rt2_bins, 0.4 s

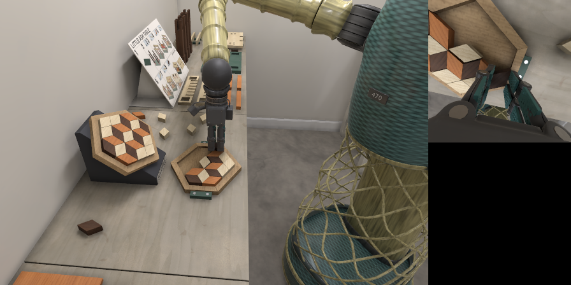R 591 -211 49, -1 0 -100, -49 -87 0, 30. Base. Camera 900 472 584, -33 -74 -58, -92 40 0

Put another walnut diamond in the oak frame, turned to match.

0 128 128 126 128 128 130 154 128 128 128
